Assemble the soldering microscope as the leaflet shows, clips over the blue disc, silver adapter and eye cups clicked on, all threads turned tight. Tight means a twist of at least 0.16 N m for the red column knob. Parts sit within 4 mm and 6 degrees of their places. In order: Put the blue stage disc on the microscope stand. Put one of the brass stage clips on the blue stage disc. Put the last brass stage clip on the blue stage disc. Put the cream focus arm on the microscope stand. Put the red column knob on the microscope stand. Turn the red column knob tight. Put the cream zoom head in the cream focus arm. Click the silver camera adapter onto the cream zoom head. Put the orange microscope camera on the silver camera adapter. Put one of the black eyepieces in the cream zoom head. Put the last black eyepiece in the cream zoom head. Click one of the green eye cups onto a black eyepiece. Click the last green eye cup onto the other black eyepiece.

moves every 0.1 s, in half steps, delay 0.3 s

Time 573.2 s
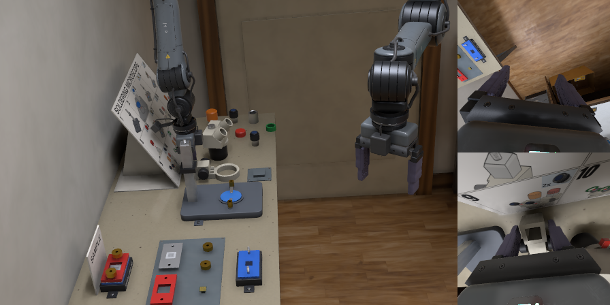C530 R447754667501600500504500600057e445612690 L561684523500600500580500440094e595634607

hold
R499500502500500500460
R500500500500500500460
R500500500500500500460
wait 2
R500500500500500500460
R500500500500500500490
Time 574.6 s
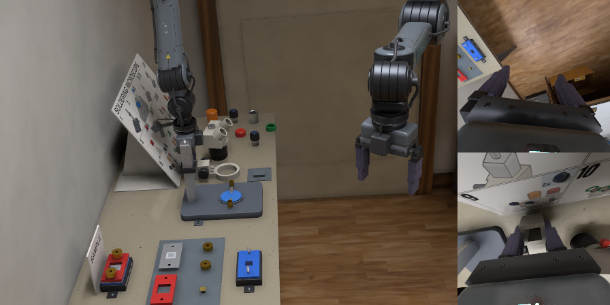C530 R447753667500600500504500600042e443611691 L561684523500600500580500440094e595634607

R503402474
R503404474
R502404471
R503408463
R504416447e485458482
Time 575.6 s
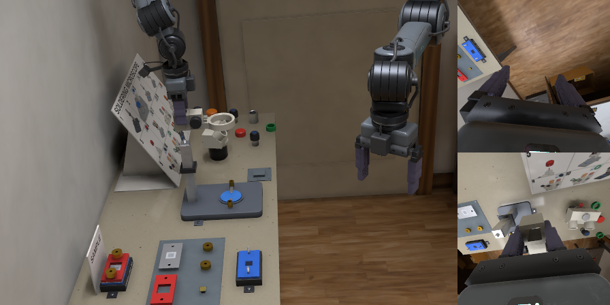C530 R448703650500600500504500600042e424580697 L560684523500600500580500440094e595634607

R506506453
R502506471
R501502487
R501500494
hold
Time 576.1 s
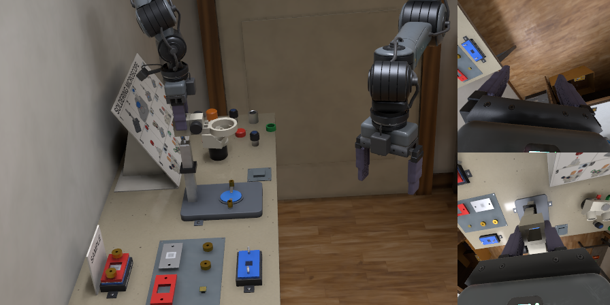C530 R450698631500600500504500600042e426581683 L561684523500600500580500440094e595634607

R501498498
hold
R500496500501500498500
hold
R498498499
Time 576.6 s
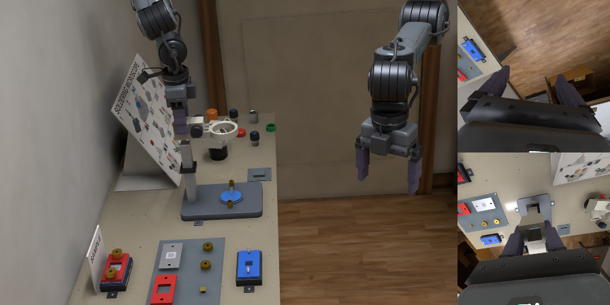C530 R451699629500600500504500600042e427582681 L561684524500600500580500440094e595634607

hold
R500500500
R500504500
R500508500
R500510500
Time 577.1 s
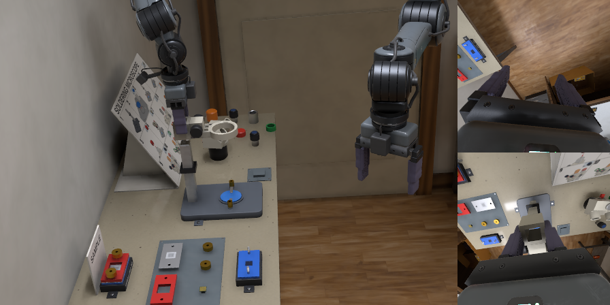C530 R451699629500600500504500600042e427582681 L561684523500600500580500440094e595634607

R500510500
R500508500
R498508499
R498508499
R500508500
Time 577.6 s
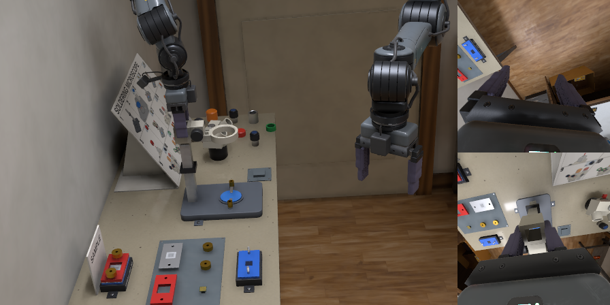C530 R451702629500600500504500600042e428583681 L561684524500600500580500440094e595634607

R500508500
R500508500
R500510500
R500510500
R500508500
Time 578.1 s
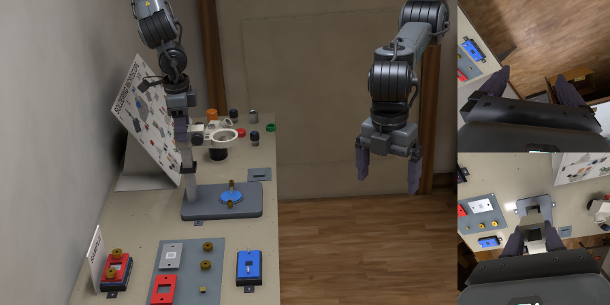C530 R450705629500600500504500600042e429585680 L561684523500600500580500440094e595634607

R498508499
R498508499
R500508500
R500508500
R500510500
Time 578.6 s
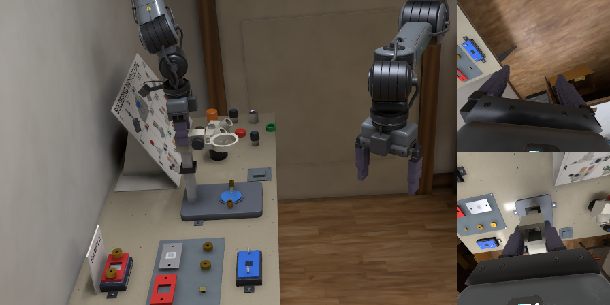C530 R450708629501600500504500600042e430587679 L561684523500600500580500440094e595634607

R500508500
R500508500
R498508499
R500508500
R500508500
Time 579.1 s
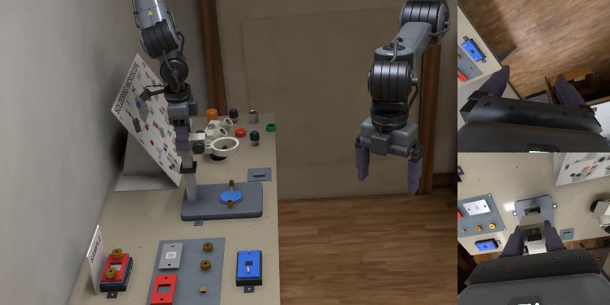C530 R451711629500600500504500600042e431589678 L561684523500600500580500440094e595634607

R500510500e504502493
R500510500e504502493
R498508499e503504495
R500508500
R500508500
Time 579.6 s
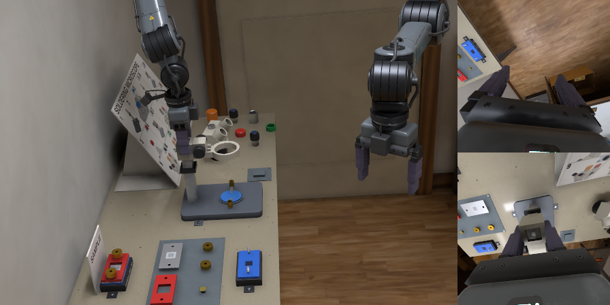C530 R451715629500600500504500600042e432590677 L561684523500600500580500440094e595634607

R500508500
R498508499
R500508500
R500508500
R500510500
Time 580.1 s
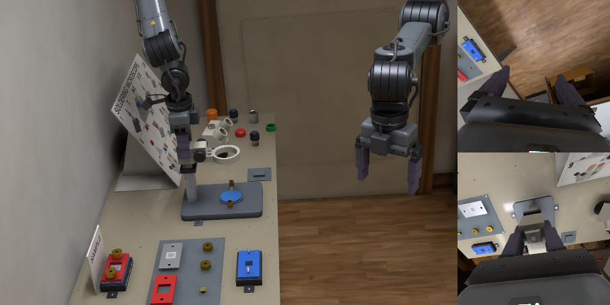C530 R451718629500600500504500600042e433592676 L561684523500600500580500440094e595634607

R500510500
R500508500
R498508499
R498508499
R500508500
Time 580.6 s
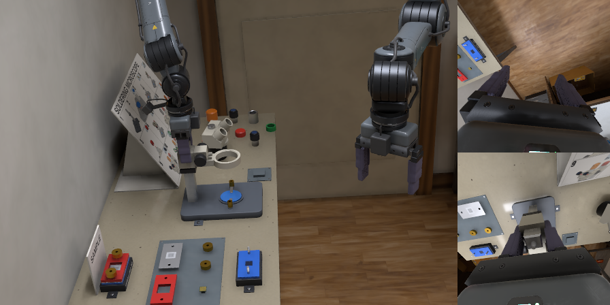C530 R451721629500600500504500600042e435594675 L561684523500600500580500440094e595634607

R500498500
hold
hold
hold
hold
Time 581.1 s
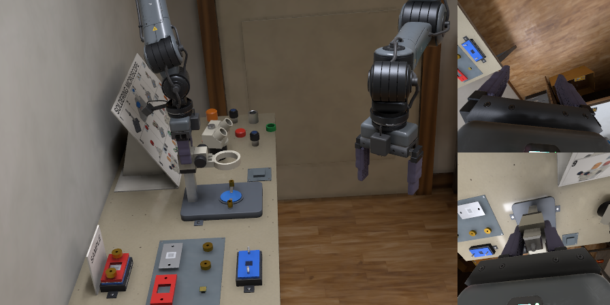C530 R451722629500600500504500600042e435595675 L561684523500600500580500440094e595634607

hold
R500500500500500500510
R500500500500500500509
hold
hold
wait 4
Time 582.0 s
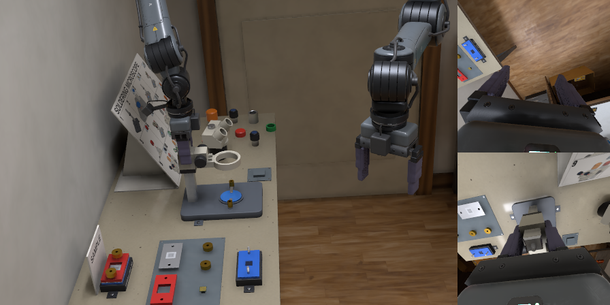C530 R451722629500600500504500600051e435595675 L560684523500600500580500440094e595634607

R500456500
R501412503
R500402516499504502500
R512418536500506500500
R522446567501512498500e471462560
R528472589500518500500
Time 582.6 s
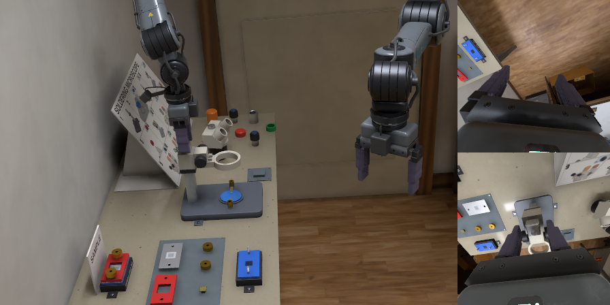C530 R451709630500600500504500600051e431589678 L560684523500600500580500440094e595634607

R535492602500520500500
R537504603501520498500
R534516599501518498500
R533528596500518500500
R534536595500520500500
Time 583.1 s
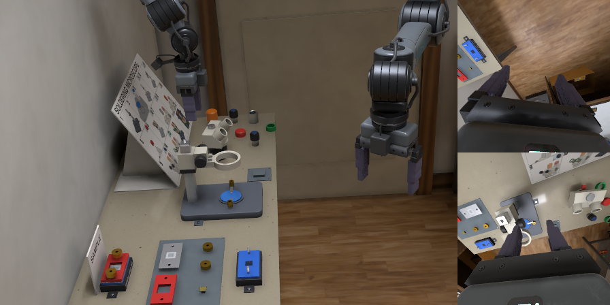C530 R458699651500600499518501598051e424581696 L560684524500600500580500440094e595634607

R533538594500520500500e510510549
R530540594500518500500
R531540593500518500500
R534540595500518500500
R533540594500518500500e522516551
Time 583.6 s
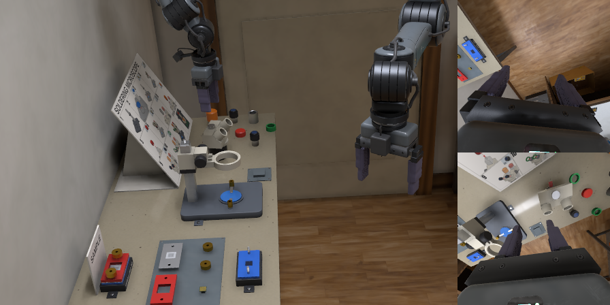C530 R467708677500600500536500593051e426584714 L560684523500600500580500440094e595634607

R531540593500518500500e524518548
R531538593500520500500
R532540591500520500500e527524538
R532544591500518500500e530530533
R528558582500520500500
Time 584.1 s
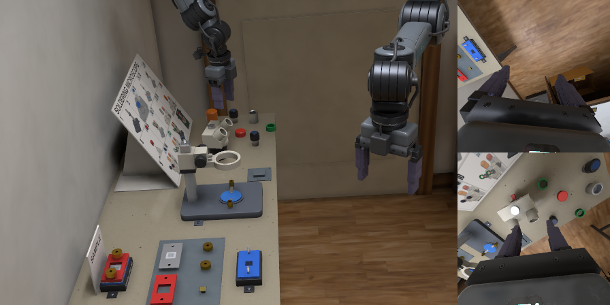C530 R475719703500600500552500586051e431588726 L560684523500600500580500440094e595634607

R523570565499522502500
R517576539499518502500
R508574518500516500500
R500558504500512500500
R501540503500508500500
